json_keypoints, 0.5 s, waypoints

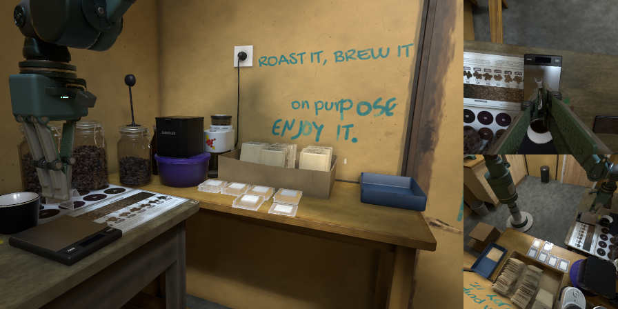R 1095 -124 846, 0 0 -100, -3 100 0, 7. Camera 569 243 1021, 39 -90 -19, -92 -40 2
{"arm": {"points": [1095.0, -124.3, 965.9, 1095.4, -137.4, 845.9, 1094.5, -110.5, 845.9]}}

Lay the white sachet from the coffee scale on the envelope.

{"arm": {"points": [1035.3, -184.1, 1034.6, 1035.9, -195.9, 914.6, 1035.1, -171.7, 914.6]}}
